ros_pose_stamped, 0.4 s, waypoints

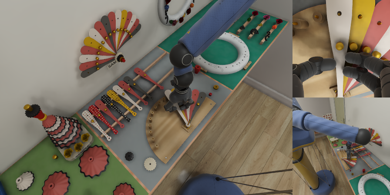R 571 -197 796, -2 1 -100, -43 -91 0, 14, tips 0 -21 159, 15 16 160, -15 14 160. Base. Camera 377 166 1590, 40 -32 -86, -72 -69 -8
pose: {position: {x: 0.5709, y: -0.1965, z: 0.7958}, orientation: {x: -0.976, y: 0.218, z: 0.010, w: 0.001}}
gripper: {position: 0.0136}
thumb: {thumb_x: 0.0000, thumb_y: -0.0211, thumb_z: 0.1586}
index: {index_x: 0.0152, index_y: 0.0160, index_z: 0.1598}
middle: {middle_x: -0.0152, middle_y: 0.0139, middle_z: 0.1599}
base: {forward: 0.0000, left: 0.0000, turn_left: 0.000}

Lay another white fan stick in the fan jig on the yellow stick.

pose: {position: {x: 0.5710, y: -0.1965, z: 0.7945}, orientation: {x: -0.976, y: 0.218, z: 0.009, w: 0.001}}
gripper: {position: 0.0096}
thumb: {thumb_x: 0.0000, thumb_y: -0.0190, thumb_z: 0.1576}
index: {index_x: 0.0152, index_y: 0.0140, index_z: 0.1593}
middle: {middle_x: -0.0152, middle_y: 0.0128, middle_z: 0.1594}
